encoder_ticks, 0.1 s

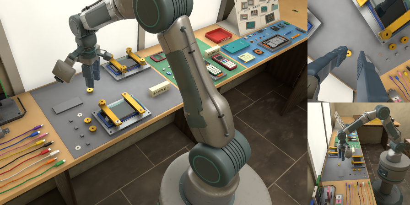R joints 16 31 93 1 56 -27, 585 -153 81, -1 2 -100, -17 98 2, 32. Torso joints 38. Base. Camera 22 474 760, 30 -67 -68, -88 -47 6
2229,2400,3108,2063,2689,1745,32,38,0,0,2048

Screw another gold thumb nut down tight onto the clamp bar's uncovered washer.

2233,2438,3082,2056,2677,1534,32,38,0,0,2048
